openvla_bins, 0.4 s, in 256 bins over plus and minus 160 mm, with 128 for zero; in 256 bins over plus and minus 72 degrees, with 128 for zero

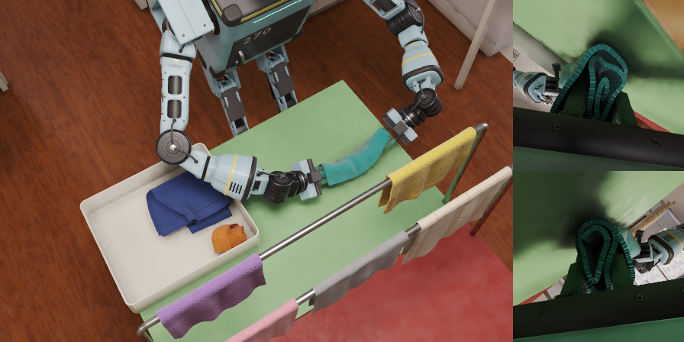R 221 7 1765, 78 -19 60, -28 -96 6, 25. L 367 -73 1810, -73 64 22, 67 75 4, 27. Base. Camera 2372, -4 -49 -87

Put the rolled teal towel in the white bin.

131 134 124 128 128 128 98 133 134 125 128 128 128 99 128 128 128
